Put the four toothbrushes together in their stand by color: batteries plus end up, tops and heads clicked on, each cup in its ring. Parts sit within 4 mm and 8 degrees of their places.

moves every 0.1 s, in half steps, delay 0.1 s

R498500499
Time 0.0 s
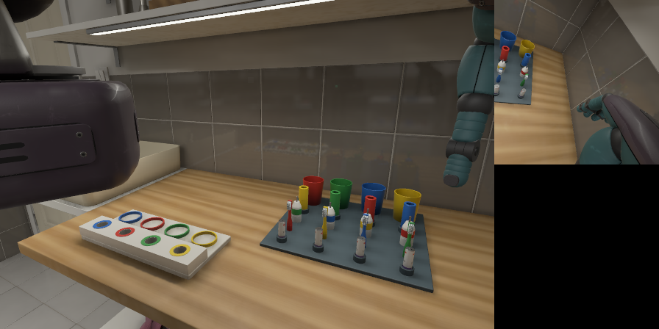C517 R548518308500600500587500550096t515488623i521606624m504606625r487607622l472604602e492409348

B496496500
B487487500
B476477500
B467468500
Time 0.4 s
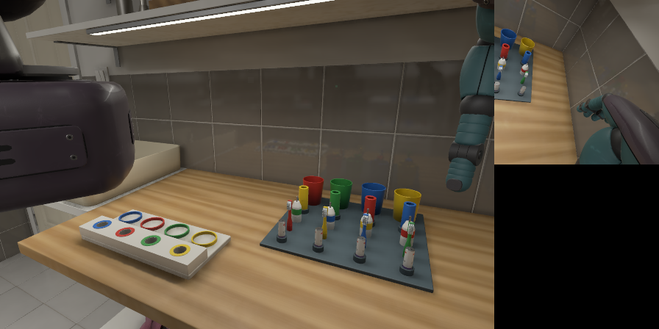C517 R546518302500600499587501550096t515488623i521606624m504606625r487607622l472604602e490409341

R498498490 B464465500
B467468500
B476476499
B487488500
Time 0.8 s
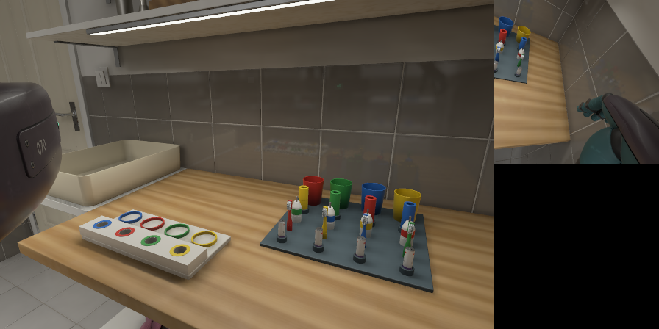C517 R540518281500600500587500550096t515488623i521606624m504606625r487607622l472604602e485409322

hold
hold
hold
hold
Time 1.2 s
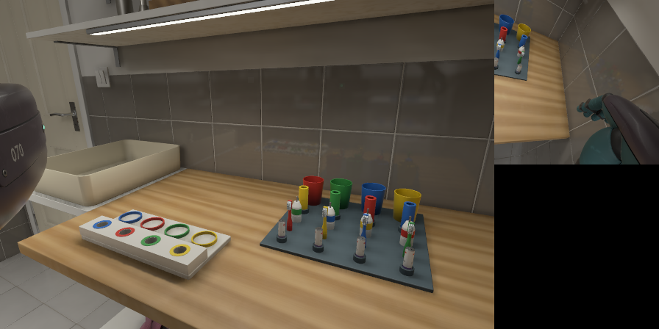C517 R541518282500600500587500550096t515488623i521606624m504606625r487607622l472604602e484409322

hold
hold
hold
hold
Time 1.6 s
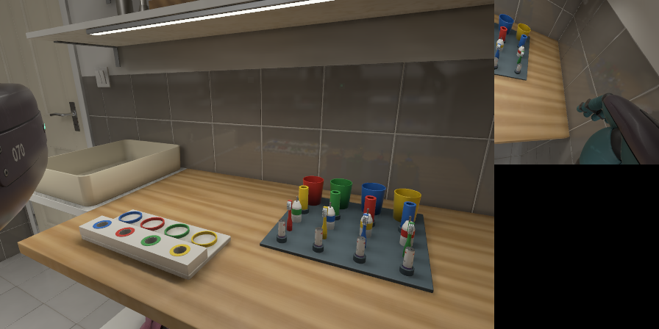C517 R540518281500600500587500550096t515488623i521606624m504606625r487607622l472604602e484409321

R498500499
R498508499e500510500
R499524497e500524500
R499542497e502542501
R499558497e506556501
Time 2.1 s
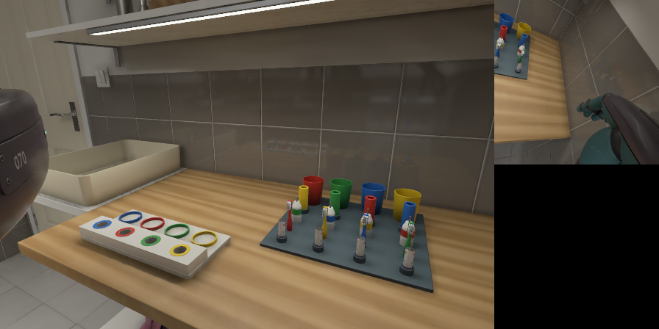C517 R540521281500600500587500550096t515488623i521606624m504606625r487607622l472604602e485412321

R498564499e508562501
R498562499e504560500
R498558499e502558501
R496556498e500556500
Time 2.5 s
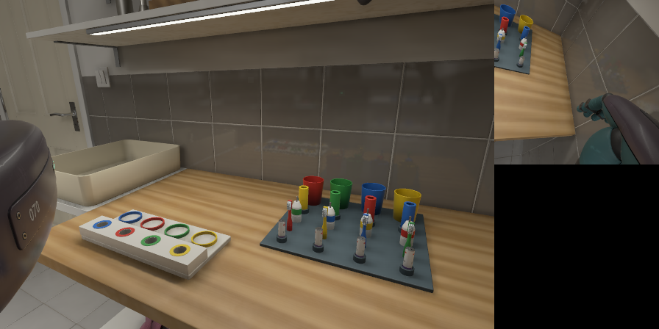C517 R540531281500600500587500550096t515488623i521606624m504606625r487607622l472604602e486422321

R496554498e500556500
R498554499e500556500
R498548499e496552500
R498536499e489542500
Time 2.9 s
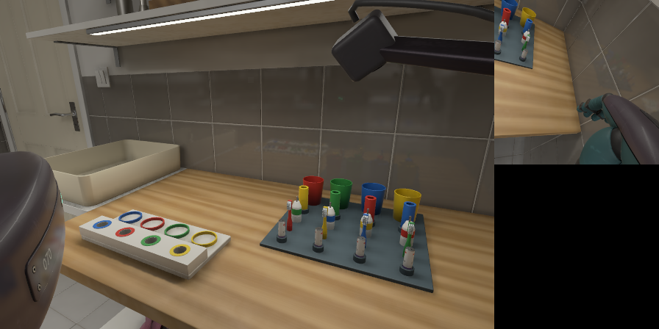C517 R540540281500600500587500550096t515488623i521606624m504606625r487607622l472604602e485431321

hold
hold
hold
hold
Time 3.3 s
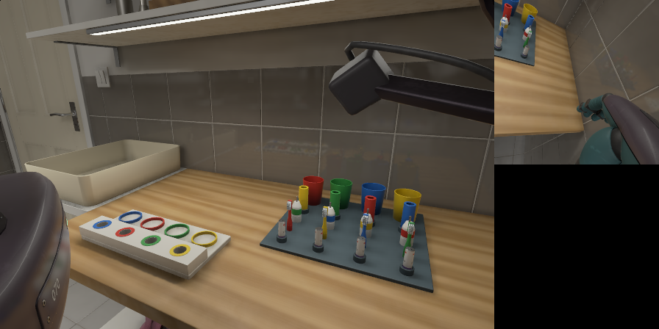C517 R540543281500600500587500550096t515488623i521606624m504606625r487607622l472604602e484434321

hold
R499500502
R502500510503496497500
R507502523505492493500
R513504541508488491500
R517506560510484487500
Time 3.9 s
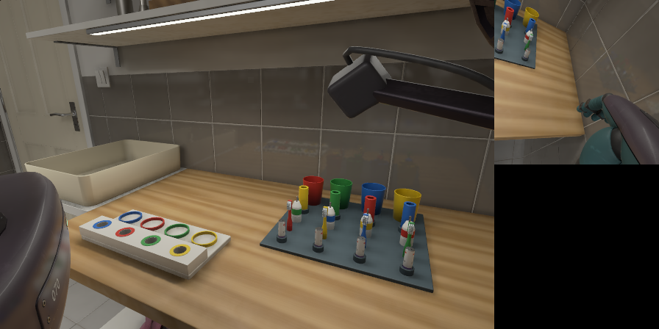C517 R542543285502600502585497553096t515488623i521606624m504606625r487607622l472604602e484434321

R521508577514482482500e503500497
R524506594519478478500e502498495
R524502609521476472500e503498493
R527496623523474467500e503500493
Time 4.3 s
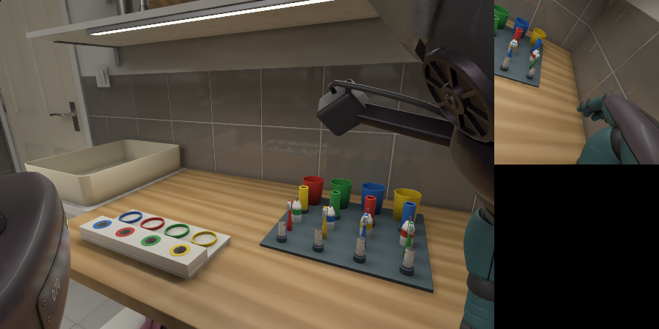C517 R546544299512599512577483561096t515488623i521606624m504606625r487607622l472604602e485434321

R526490636526474461500e505500493
R524484644527476457500e506500492
R520474649529480454500e508500492
R515466651529484449500e508500492
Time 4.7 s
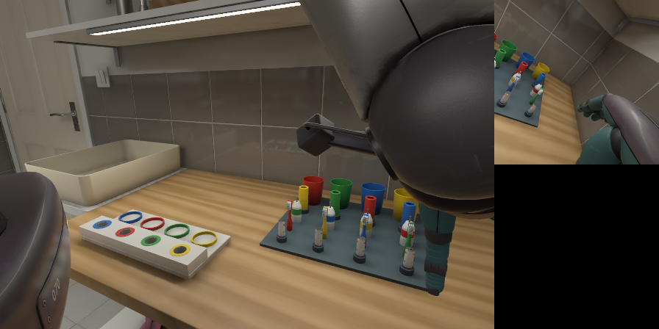C517 R551542323531591528562458567096t515488623i521606624m504606625r487607622l472604602e485433320

R509456648530490447500e508500492
R505448644529498445500e508502492
R501442633526506446500e507502490
R495438622523514447500e507502490
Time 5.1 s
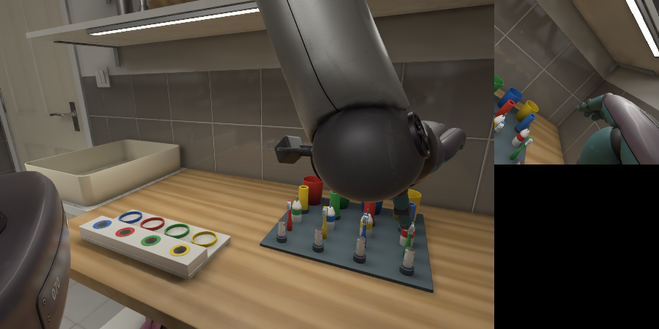C517 R553532350557570543541430559096t515488623i521606624m504606625r487607622l472604602e486433318

R488436606519522452500e507502490
R480438591515530456500e508502491
R474444574510538463500e510502491
R473456558504546476500e512504492
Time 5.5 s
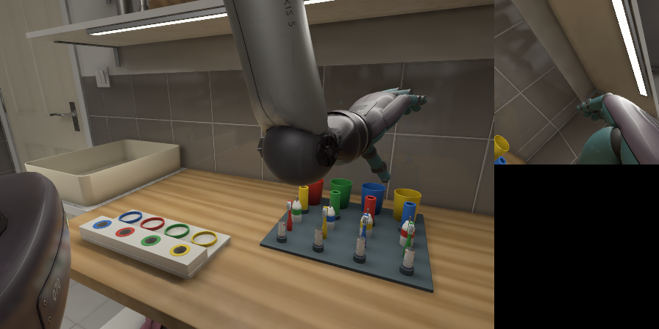C517 R552523364576552539532418548096t515488623i521606624m504606625r487607622l472604602e487433317

R477478542500550489500e518510493
R485504530500552509500e525516493
R489530521503552528500e532524492
R486548518507552540500e536528492
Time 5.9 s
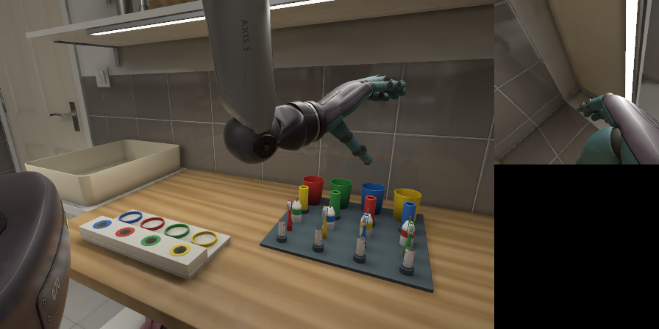C517 R549522369584552516544418537096t515488623i521606624m504606625r487607622l472604602e490435315

R477560518508548552500e539532491
R464564522508544556500e537532490
R450564524508540560500e535530489
R437560529508534562500e533530488
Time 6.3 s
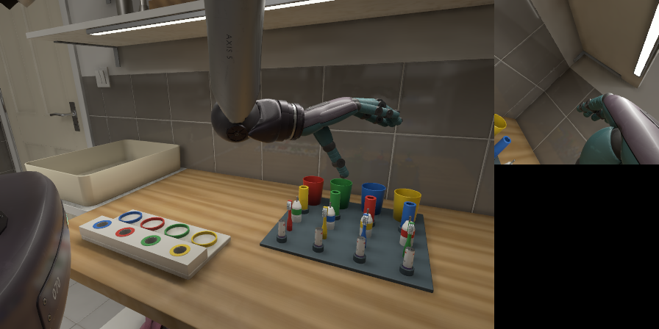C517 R544533372567574499573434518096t515488623i521606624m504606625r487607622l472604602e496440314

R427552531508528562500e532528488
R422546534508522562500e529526489
R419536535508518560500e525524489
R419526536508514556500e523524488
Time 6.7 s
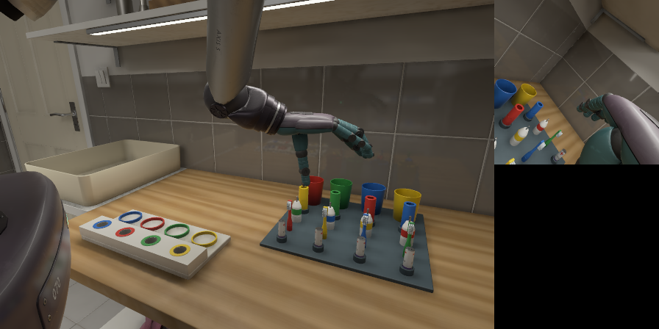C517 R531542377538592495593462504096t515488623i521606624m504606625r487607622l472604602e501445312

R422516534508512552500e521522487
R427510531509508545500e520520489
R438502527507506540500
R448500523507504534500
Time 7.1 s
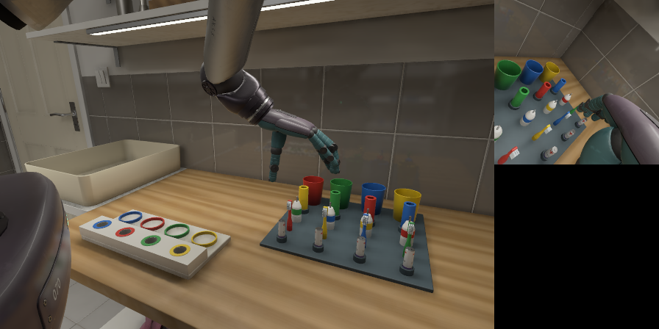C517 R517544384510600498599490497096t515488623i521606624m504606625r487607622l472604602e504448311

R460498517505502524500
R471496511504502517500
hold
hold
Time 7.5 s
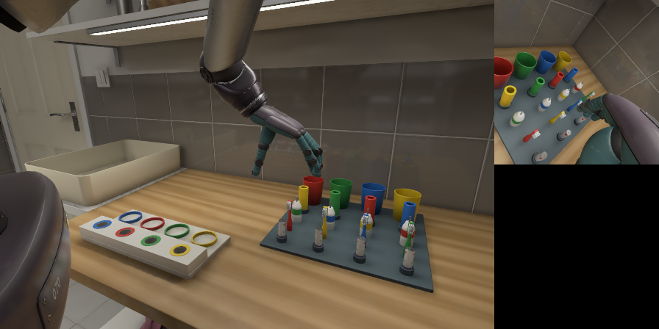C517 R513544386501600500600499496096t515488623i521606624m504606625r487607622l472604602e505449310

hold
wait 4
R498498495
hold
hold
